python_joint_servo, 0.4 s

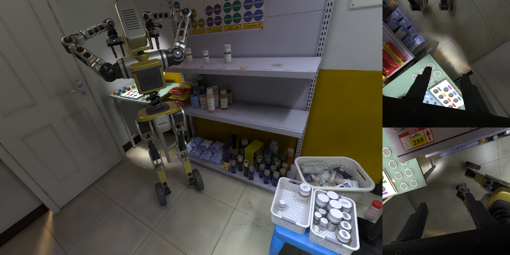R joints 149 35 -113 103 138 -95 119, 341 -137 1262, 0 1 -100, -85 -52 0, 64. L joints 135 38 -96 104 -49 102 -125, 340 133 1260, 0 0 -100, 24 97 0, 49. Torso joints 465. Base. Camera -1185 79 1448, 82 -21 -53, -33 -93 -15
right.servo_j([2.593, 0.617, -1.965, 1.802, 2.408, -1.657, 2.076])
right.gripper.move(0.064)
left.servo_j([2.364, 0.656, -1.672, 1.810, -0.860, 1.787, -2.177])
left.gripper.move(0.049)
torso.move(0.465)
base.move(0.000, 0.000, 0.000)

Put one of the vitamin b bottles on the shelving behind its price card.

right.servo_j([2.595, 0.618, -1.964, 1.802, 2.409, -1.659, 2.076])
left.servo_j([2.364, 0.657, -1.672, 1.812, -0.860, 1.786, -2.177])
base.move(-0.030, 0.003, -0.206)
